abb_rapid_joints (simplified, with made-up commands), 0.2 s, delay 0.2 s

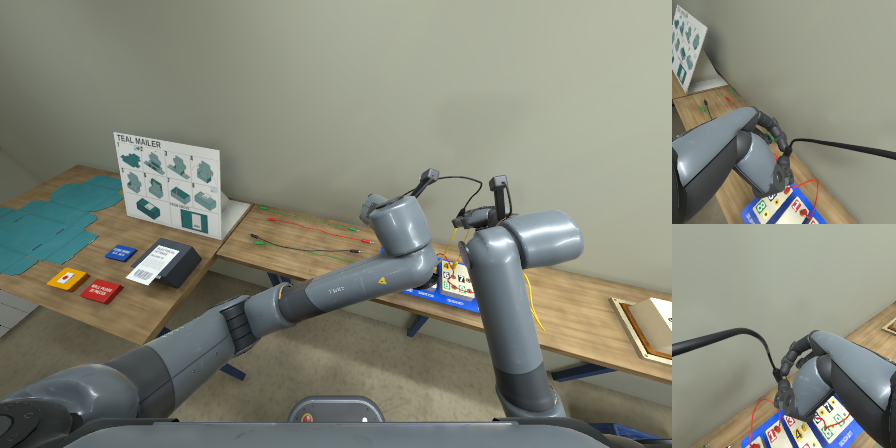R joints -5 19 -4 143 -2 -92 94, 492 -295 235, 59 40 -70, 42 -89 -16, 0, tips 18 35 108, 25 56 109, 6 46 63, -14 43 56. L joints 39 2 -57 109 -9 -103 132, 511 -140 235, 41 -59 -70, -69 -70 19, 0, tips 18 -35 108, 25 -56 109, 6 -45 64, -14 -44 56. Torso joints 719. Base. Head 0 48. Camera 129 0 622, 67 0 -74, 0 -100 0
T_ROB_R: MoveAbsJ [-4.9,19.5,-3.6,143.5,-2.1,-92.2,94.5], v10, fine, tool0;
T_ROB_R: g_MoveTo 0.0;
T_ROB_R: Set_thumb [18.0,35.4,108.1];
T_ROB_R: Set_index [24.7,55.7,109.4];
T_ROB_R: Set_middle [5.6,45.7,62.5];
T_ROB_R: Set_ring [-13.6,43.4,55.9];
T_ROB_L: MoveAbsJ [38.7,2.4,-57.4,108.8,-9.4,-103.1,131.5], v10, fine, tool0;
T_ROB_L: g_MoveTo 0.0;
T_ROB_L: Set_thumb [17.8,-35.1,107.8];
T_ROB_L: Set_index [24.8,-56.1,109.2];
T_ROB_L: Set_middle [5.6,-45.2,63.5];
T_ROB_L: Set_ring [-13.6,-43.5,56.2];
Set_torso [718.6];
Set_base [0.0,0.0,0.0];
Set_head [-0.1,47.9];

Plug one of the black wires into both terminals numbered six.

T_ROB_R: MoveAbsJ [-4.8,19.5,-3.4,143.3,-2.0,-92.1,94.4], v10, fine, tool0;
T_ROB_R: g_MoveTo 0.3;
T_ROB_R: Set_thumb [21.4,48.8,100.2];
T_ROB_R: Set_index [23.7,43.9,101.5];
T_ROB_R: Set_middle [5.6,45.7,62.6];
T_ROB_R: Set_ring [-13.6,43.4,56.0];
T_ROB_L: MoveAbsJ [34.1,3.9,-62.7,105.9,-12.9,-97.4,135.7], v200, fine, tool0;
T_ROB_L: Set_thumb [19.7,-47.0,101.9];
T_ROB_L: Set_index [23.8,-43.6,100.6];
T_ROB_L: Set_middle [5.6,-45.2,63.6];
T_ROB_L: Set_ring [-13.6,-43.5,56.3];
